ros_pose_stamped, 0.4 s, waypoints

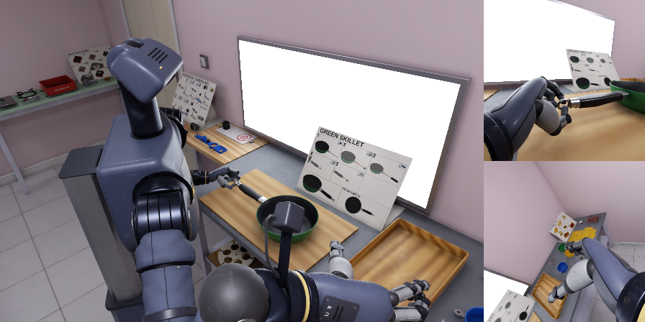R 371 -467 570, 64 67 -38, 68 -72 -12, 96, tips 15 -12 123, 21 106 124, 4 106 125, -13 107 122, -28 104 102. L 314 490 57, 69 -49 -53, -72 -40 -57, 0, tips 18 -37 106, 19 -55 107, 7 -43 68, -10 -40 59, -21 -39 54. Camera 157 -747 949, 12 84 -53, 98 -19 -7
right_pose: {position: {x: 0.3705, y: -0.4672, z: 0.5703}, orientation: {x: -0.784, y: -0.274, z: -0.496, w: 0.252}}
right_gripper: {position: 0.0960}
right_thumb: {thumb_x: 0.0149, thumb_y: -0.0120, thumb_z: 0.1231}
right_index: {index_x: 0.0211, index_y: 0.1056, index_z: 0.1242}
right_middle: {middle_x: 0.0039, middle_y: 0.1063, middle_z: 0.1253}
right_ring: {ring_x: -0.0125, ring_y: 0.1067, ring_z: 0.1216}
right_little: {little_x: -0.0281, little_y: 0.1044, little_z: 0.1022}
left_pose: {position: {x: 0.3139, y: 0.4895, z: 0.0569}, orientation: {x: -0.683, y: 0.548, z: -0.481, w: 0.031}}
left_gripper: {position: 0.0000}
left_thumb: {thumb_x: 0.0177, thumb_y: -0.0368, thumb_z: 0.1059}
left_index: {index_x: 0.0193, index_y: -0.0550, index_z: 0.1071}
left_middle: {middle_x: 0.0066, middle_y: -0.0433, middle_z: 0.0681}
left_ring: {ring_x: -0.0098, ring_y: -0.0402, ring_z: 0.0590}
left_little: {little_x: -0.0215, little_y: -0.0394, little_z: 0.0537}

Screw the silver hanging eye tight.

right_pose: {position: {x: 0.3705, y: -0.4668, z: 0.5705}, orientation: {x: -0.785, y: -0.274, z: -0.496, w: 0.251}}
left_pose: {position: {x: 0.3051, y: 0.4944, z: 0.0591}, orientation: {x: -0.724, y: 0.384, z: -0.465, w: -0.334}}
left_gripper: {position: 0.0093}
left_thumb: {thumb_x: 0.0176, thumb_y: -0.0298, thumb_z: 0.1067}
left_index: {index_x: 0.0174, index_y: -0.0645, index_z: 0.1080}
left_middle: {middle_x: 0.0066, middle_y: -0.0433, middle_z: 0.0742}
left_ring: {ring_x: -0.0098, ring_y: -0.0402, ring_z: 0.0660}
left_little: {little_x: -0.0210, little_y: -0.0387, little_z: 0.0586}
